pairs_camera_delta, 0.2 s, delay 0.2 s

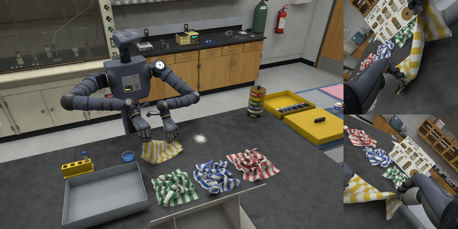R -130 136 1224, 20 92 34, 58 17 -80, 0, tips 15 41 125, 23 53 126, 3 50 125, -13 47 122, -27 49 110. L -12 162 1378, 11 90 43, -39 -36 85, 0, tips 16 -37 125, 24 -50 126, 5 -48 126, -13 -47 121, -27 -49 109. Base. Camera 899, -5 -85 -52

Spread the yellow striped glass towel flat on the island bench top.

R: position x=+1 y=-2 z=-4 rotation rx=+0.2 ry=+2.1 rz=+1.3 thumb thumb_x=+3 thumb_y=+26 thumb_z=-12 index index_x=-3 index_y=-19 index_z=-8 middle middle_x=+1 middle_y=-8 middle_z=-4 little little_x=+0 little_y=+0 little_z=+0 | L: position x=+34 y=-27 z=-27 rotation rx=-1.7 ry=+7.7 rz=+4.3 thumb thumb_x=+1 thumb_y=-25 thumb_z=-10 index index_x=-3 index_y=+13 index_z=-5 middle middle_x=+0 middle_y=+7 middle_z=-4 ring ring_x=+0 ring_y=+0 ring_z=+0 little little_x=+0 little_y=-1 little_z=+0 | base forward=+0 left=+0 turn_left=+0.0
